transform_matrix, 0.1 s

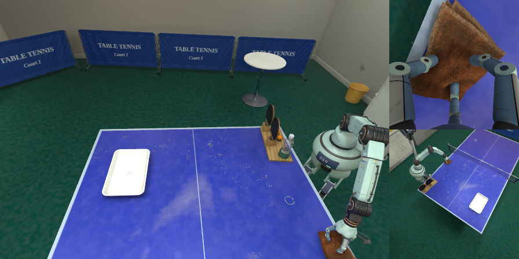R 561 321 26, 27 15 -95, 83 -54 15, 62, tips 0 -40 146, 33 19 146, -33 20 145. Base. Camera 1454 220 1178, -48 -59 -65, -79 61 3
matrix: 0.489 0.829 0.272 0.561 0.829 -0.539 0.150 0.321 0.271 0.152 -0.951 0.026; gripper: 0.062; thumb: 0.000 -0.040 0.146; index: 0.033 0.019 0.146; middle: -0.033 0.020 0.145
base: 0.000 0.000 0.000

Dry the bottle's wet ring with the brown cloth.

matrix: 0.488 0.829 0.274 0.561 0.829 -0.538 0.152 0.322 0.273 0.153 -0.950 0.022; gripper: 0.000; thumb: 0.000 -0.011 0.137; index: 0.000 0.000 0.131; middle: 0.000 0.000 0.131
